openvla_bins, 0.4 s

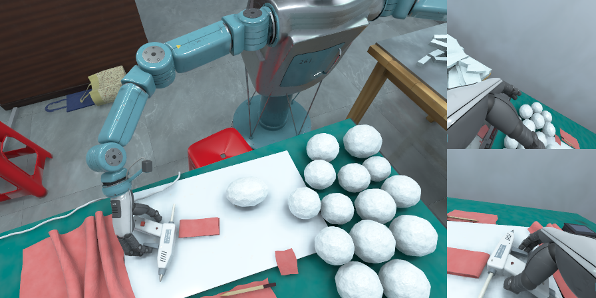R -182 214 638, 49 57 66, -22 81 -54, 65, tips 15 7 125, 21 86 126, 4 87 125. L 515 -196 490, -71 70 2, -69 -71 15, 96, tips 15 12 123, 21 -106 124, 4 -106 125. Camera 677, -3 -56 -83

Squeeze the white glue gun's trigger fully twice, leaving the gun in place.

128 128 128 128 128 128 146 128 135 128 128 127 128 128 126 128 128 128 128 128 128 128 255 128 128 128 128 128 128 128 128 128
